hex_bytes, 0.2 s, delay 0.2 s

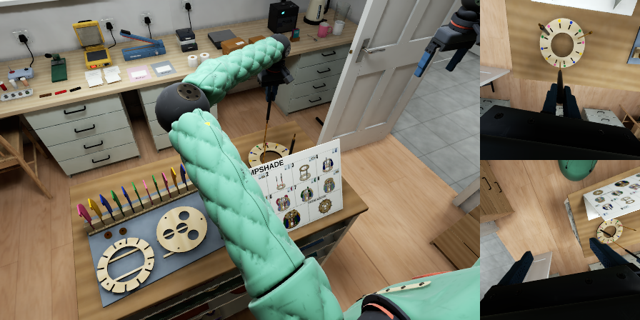R 600 435 746, 0 100 0, -95 0 -31, 110. L 143 671 902, 0 100 0, -95 0 -31, 12. Base. Camera 970, 2 76 65, 100 -3 0

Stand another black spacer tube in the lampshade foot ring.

800800800800800800000807803864800800800EB3800800800
